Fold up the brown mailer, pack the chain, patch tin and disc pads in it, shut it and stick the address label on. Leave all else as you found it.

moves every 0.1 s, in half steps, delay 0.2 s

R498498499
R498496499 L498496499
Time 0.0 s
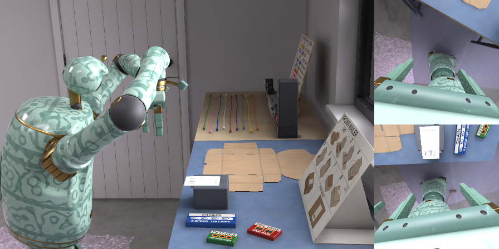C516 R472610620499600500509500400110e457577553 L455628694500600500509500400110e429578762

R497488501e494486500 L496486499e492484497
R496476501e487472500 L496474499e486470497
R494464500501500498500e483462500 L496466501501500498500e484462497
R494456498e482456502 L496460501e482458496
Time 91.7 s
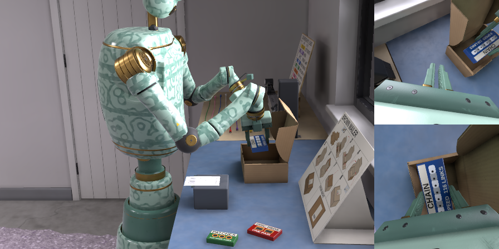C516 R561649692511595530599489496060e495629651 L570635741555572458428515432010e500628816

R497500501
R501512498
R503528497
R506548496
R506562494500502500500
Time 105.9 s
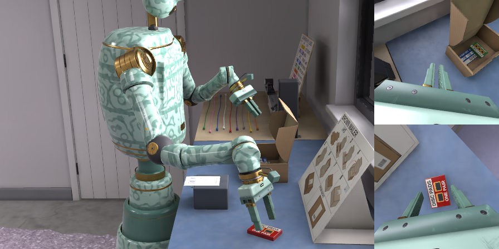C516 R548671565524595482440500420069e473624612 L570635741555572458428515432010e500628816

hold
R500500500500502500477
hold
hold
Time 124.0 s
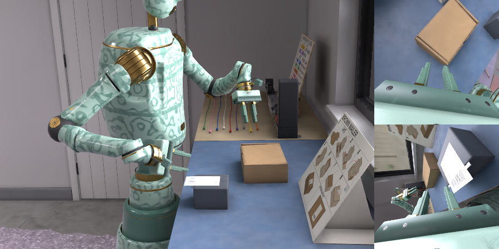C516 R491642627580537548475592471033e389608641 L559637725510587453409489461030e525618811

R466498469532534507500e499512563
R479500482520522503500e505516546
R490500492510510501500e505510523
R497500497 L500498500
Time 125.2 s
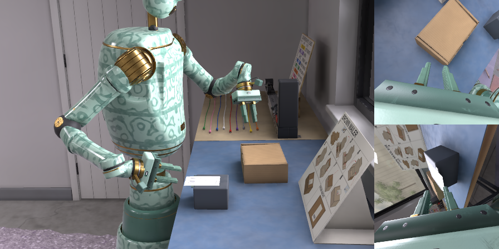C516 R487651621589531533466594504033e392615656 L559637725510588453409489461030e525618811

R530514510
R530508512499500502479
R519496507
R508488503500500500469e503502503
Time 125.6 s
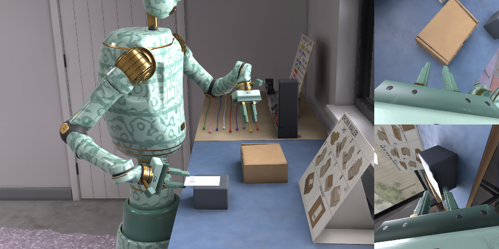C516 R494655624590531532466594504031e396619656 L559637725510588453409489461030e525618811

R500494500
R496502501
hold
hold
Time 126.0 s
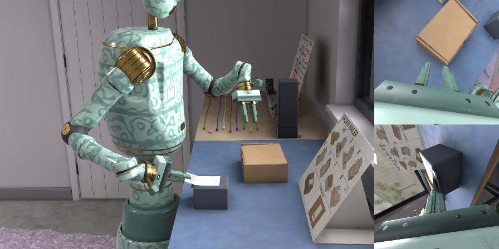C516 R495654624590531532466594504000e396620656 L559637725510588453409489461030e525618811

hold
R496476501
R494448500
R486428497
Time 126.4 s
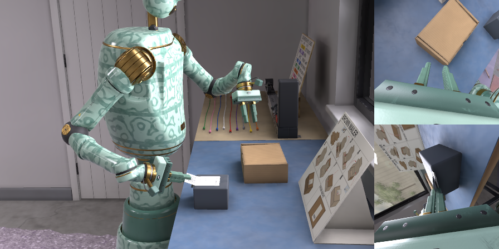C516 R495652624590531532466594504000e396619656 L559637725510588453409489461030e525618811

R487422500
R511432518e486482497
R539452541499498496500
R569476564
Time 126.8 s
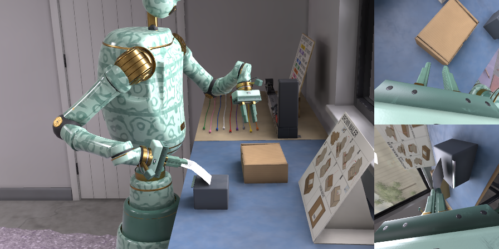C516 R494637625589531532466594504000e390612654 L559637725510588453409489461030e525618811

R590494582499498496500e545550516 L501500498500498500497
R598500589500496494500e563564526 L507498481503488503500
R600500590500496494500e575566534 L513496462510474508494
R600500590e584562544 L521494438514458513500
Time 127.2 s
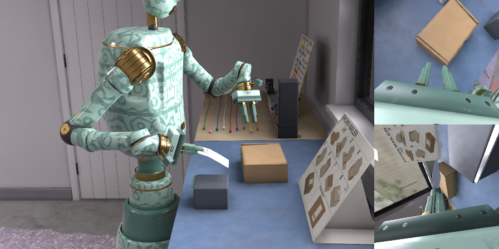C516 R512634642590528534469595503000e399622658 L560637723511588454410488457027e526618809

R600502590499498496500e593554555 L528494419519446517494
R600502590499496496500e597544561 L531492411521442518500
R600502590501496496500e587534536 L531490409521440518495
R598502589501496496500e575528498 L531490409521438520500
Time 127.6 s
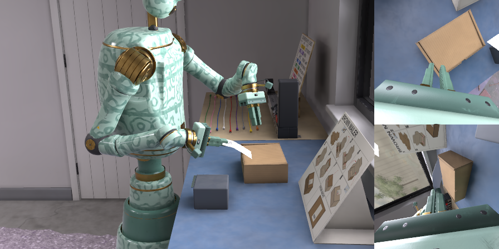C516 R534634661590524535473596502000e419634669 L565636707513595471433487427015e541613787

R588504583499496497500e567526479 L529492409519440519497
R565502563499498497500e552518478 L528492412519442517500
R541502540e535510485 L525490420518446517500
R519502519 L519490439511460512500
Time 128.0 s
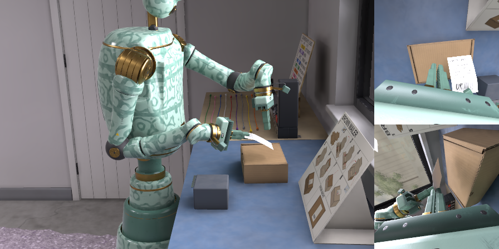C516 R553635678590522537476597502000e433639668 L572635687506600493474494404004e549600759

L511496462506476506500
L504498482501488503500
hold
hold
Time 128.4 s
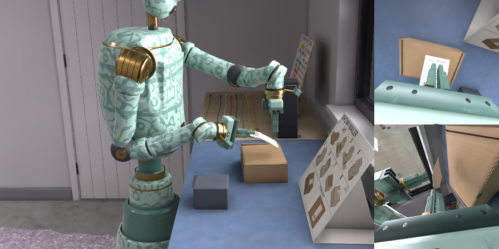C516 R555635681590522537476597502000e436640667 L574634678500600501495501400004e548591744

hold
L499500502500500500500
hold
R498500499
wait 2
